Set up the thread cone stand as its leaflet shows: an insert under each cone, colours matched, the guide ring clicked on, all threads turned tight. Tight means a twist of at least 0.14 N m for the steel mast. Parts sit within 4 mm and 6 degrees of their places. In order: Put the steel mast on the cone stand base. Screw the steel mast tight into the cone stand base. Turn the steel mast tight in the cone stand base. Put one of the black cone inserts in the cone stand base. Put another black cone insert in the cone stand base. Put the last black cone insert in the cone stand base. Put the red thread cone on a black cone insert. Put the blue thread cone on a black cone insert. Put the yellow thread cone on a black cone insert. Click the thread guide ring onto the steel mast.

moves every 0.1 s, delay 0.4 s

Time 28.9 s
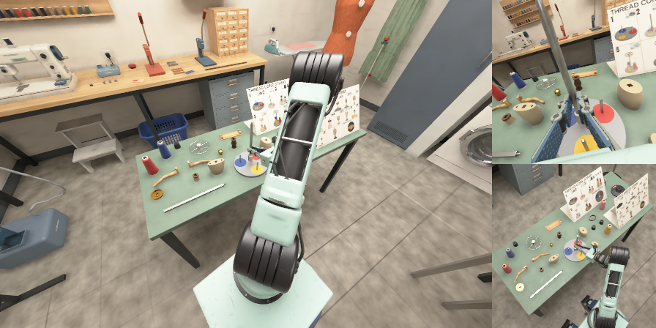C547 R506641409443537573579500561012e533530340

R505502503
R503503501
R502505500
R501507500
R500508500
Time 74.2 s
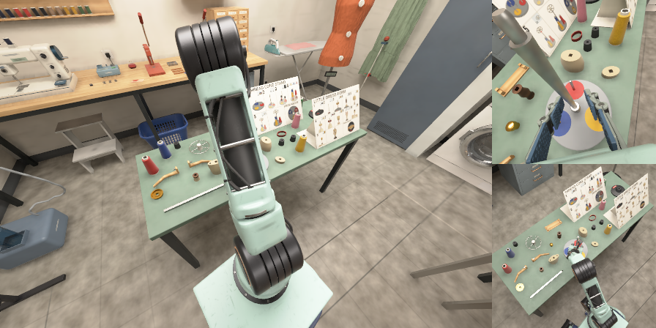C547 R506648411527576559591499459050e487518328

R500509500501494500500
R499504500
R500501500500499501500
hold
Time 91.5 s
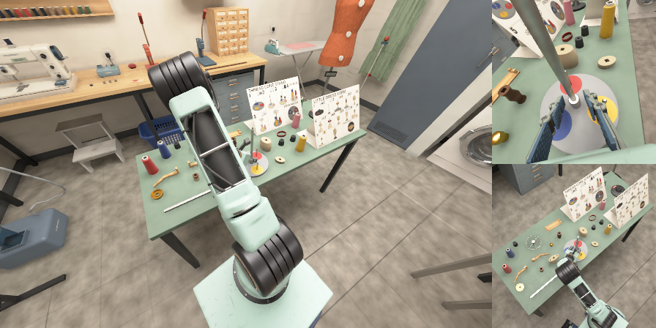C547 R503657409540570560583500445046e469530332

R455480503500483499500
R449487512499481499500
R448491516499481500500
R447492520499481501500
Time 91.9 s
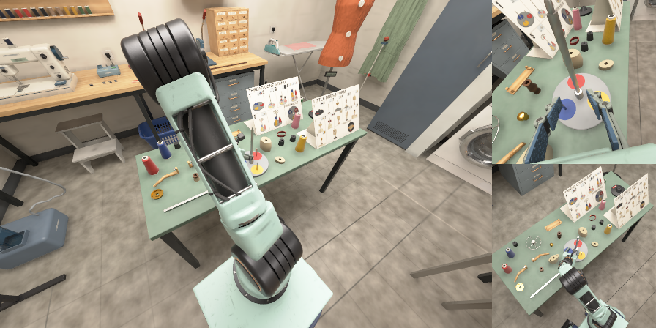C547 R494643401534570563588500452060e471518319

R448493521499482501500
R449495523499482501500
R449495525498481501500
R451496526498480500500
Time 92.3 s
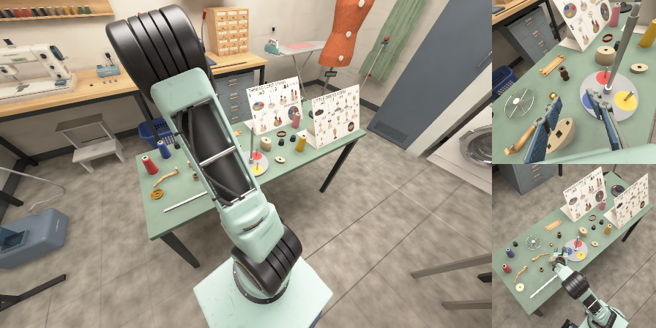C547 R469637408513570570598499483060e472514313

R450497526498480500500
R450499527497481500500
R450500527497481500500
R450503526498481500500
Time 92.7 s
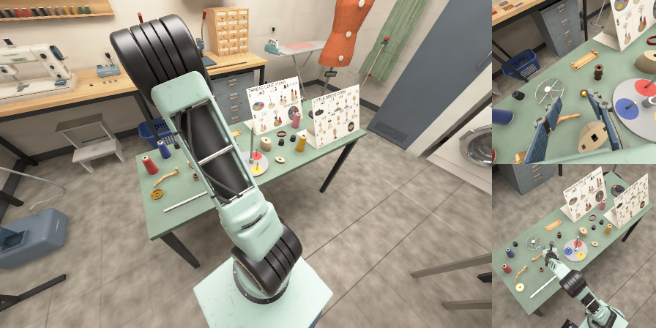C547 R447635418493572569599499511060e470517317

R451506526499481500500
R451509526499481500500
R452512525499481501500e503533534
R455515522499481501500e505537535
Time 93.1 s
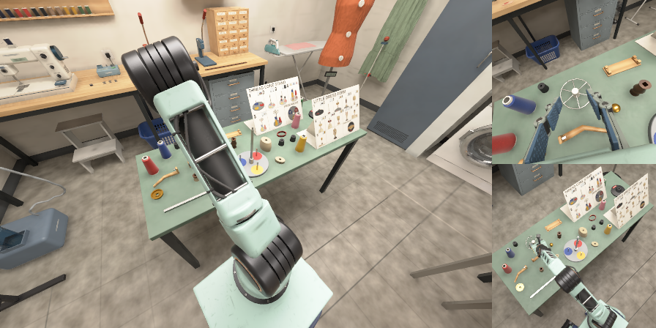C547 R428635428478575562594499535060e467523322

R461518520499482501500e504540532
R473521515500486501500e504536526
R485523511500491501500e505530520
R493520507e505522514
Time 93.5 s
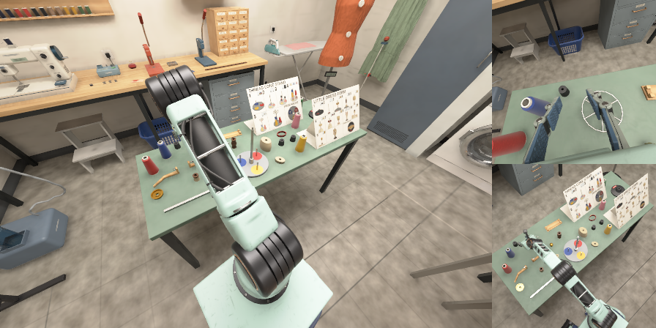C547 R406639438462577552580499560060e464536334

R497514504e502513507
R499507502
hold
hold
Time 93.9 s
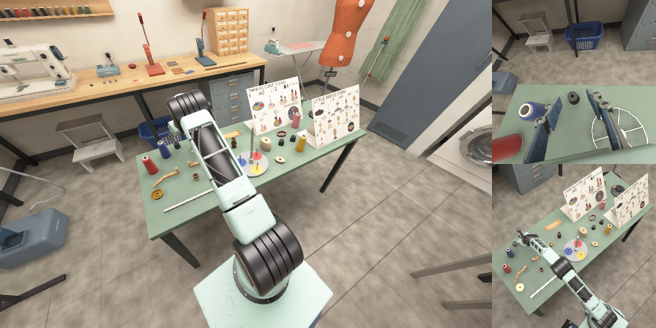C547 R395648444453577543568500574060e464552344

R500501500
hold
hold
hold
R497504499500499500500
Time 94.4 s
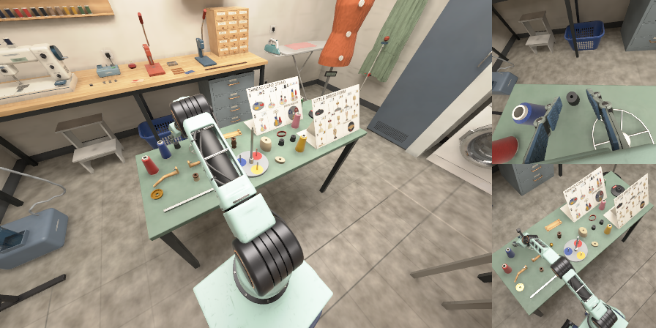C547 R395651445453577543568500574060e464555346

R494509499
R492518501
R490524503501500500500
R491526504
R493522505
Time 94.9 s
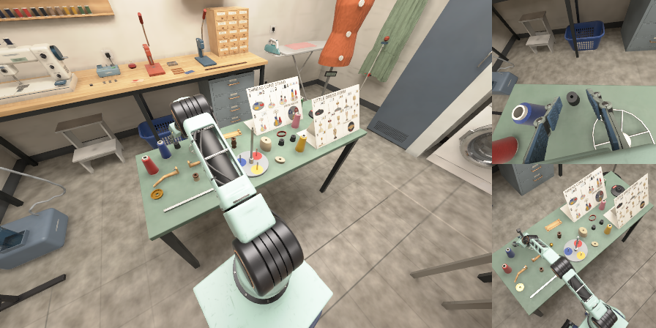C547 R394652444452577543567500574060e464557347

R496515504
R498509502
R499504501
hold
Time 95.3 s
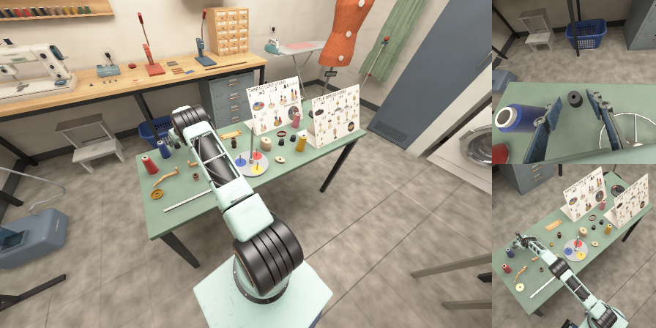C547 R390662446453577543567500574060e461567348

hold
R500500500
hold
hold
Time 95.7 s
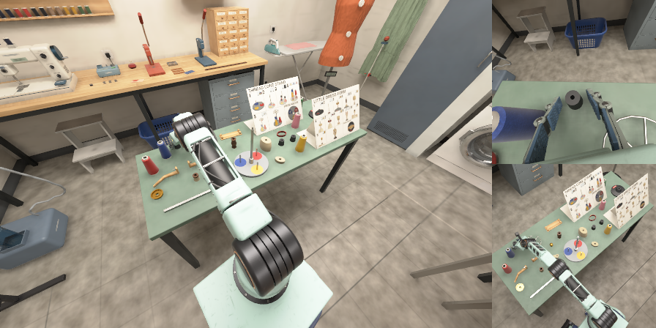C547 R389666447452577543567500574060e460570349

R500500500500500500460
R500500500500500500460
R500500500500500500460
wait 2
R500500500500500500460
R500500500500500500460
R500500500500500500465
hold
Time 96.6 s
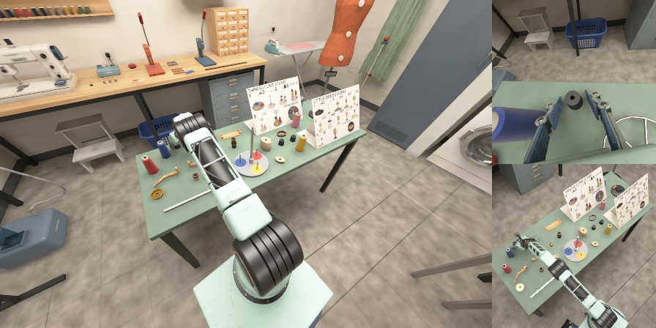C547 R389666447452576543567500574051e461570349

hold
hold
hold
R500494500
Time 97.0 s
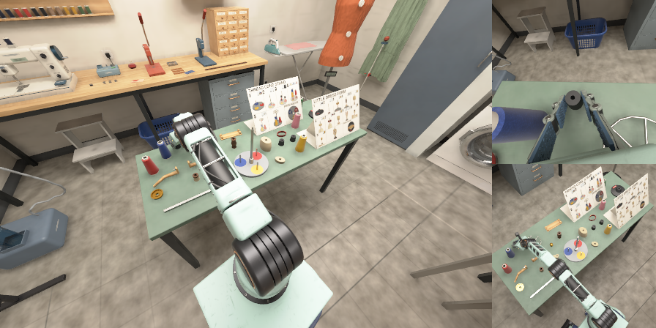C547 R389666447452576543567500574035e461570349

R500487500
R500476500500499500500
R502469500
R514467501500496500500
R527471502500493500500
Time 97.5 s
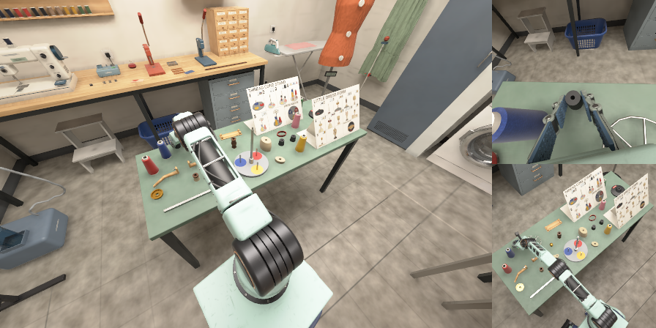C547 R389663447452576544567500574034e461568349

R539474505499492500500
R545476504499491500500e542477511
R548478503499490500500
R551479503500491500500
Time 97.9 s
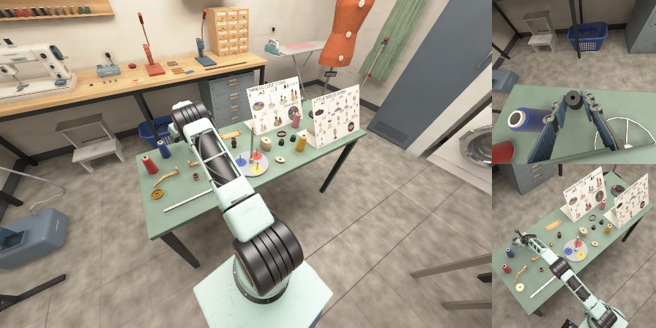C547 R393651447451576542564499577034e463560348

R551481502500492500500
R550483501499492500500
R551484500499493500500
R551486498499494500500
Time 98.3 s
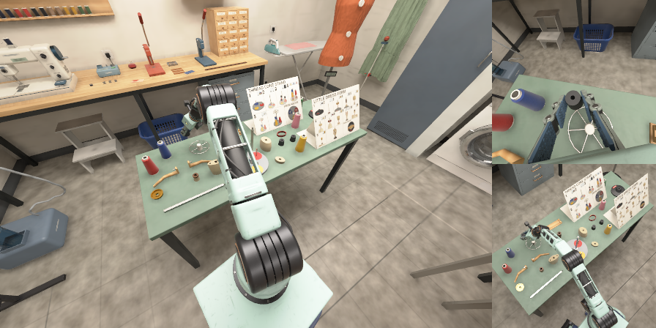C547 R413641449446576535553499585034e479550351

R552486497499495500500
R552488495499495499500
R551489494499496499500
R552490492499497499500e529491494
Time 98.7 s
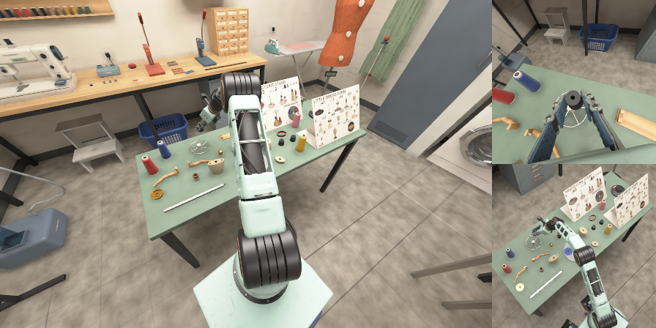C547 R435633449442576529544499590034e495543352

R553491491499497499500
R553493490
R551496488499498499500
R551498485
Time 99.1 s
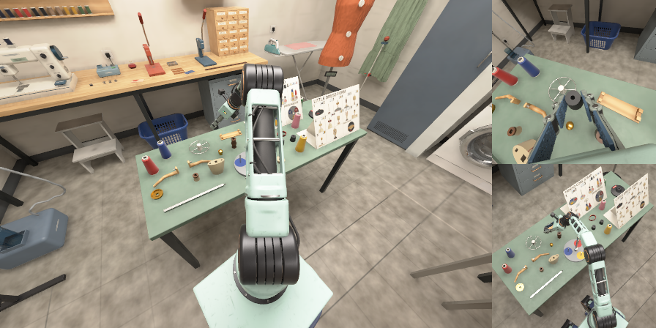C547 R458628447441577525538499592034e507538350

R549501483
R549504481
R547510479500501500500
R545515476500502500500
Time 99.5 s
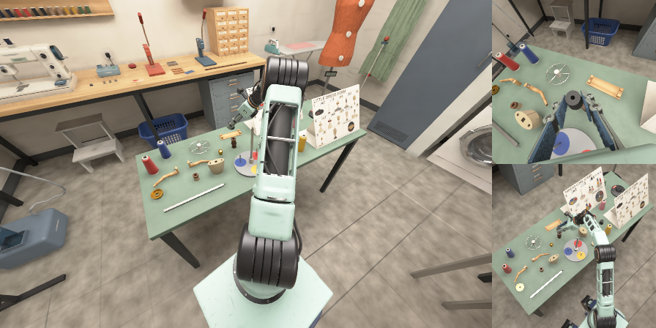C547 R484625441441578523535499594034e521533346

R539520475500502501500e525498490
R532524477500501501500
R519527485
R506526495
